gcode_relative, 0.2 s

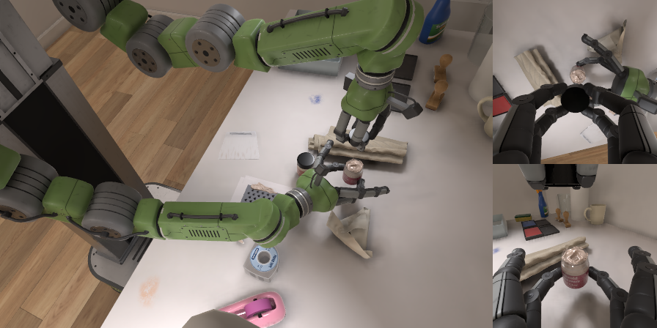R 679 159 73, 49 84 -23, 86 -51 0, 126, tips 18 -79 145, 18 83 142, -18 25 149, -18 -25 149. L 675 173 179, -1 0 -100, -37 -93 0, 21, tips 19 19 145, 18 -18 145, -18 -16 145, -18 17 145. Camera 703 -299 736, -32 49 -81, 91 39 -12

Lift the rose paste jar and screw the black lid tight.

T1 G91 G1 X0.5 Y-3.5 Z18.5 A0.0 B0.0 C0.0 S126.0
T2 G91 G1 X2.9 Y-11.2 Z-11.2 A0.1 B-0.3 C8.1 S5.8
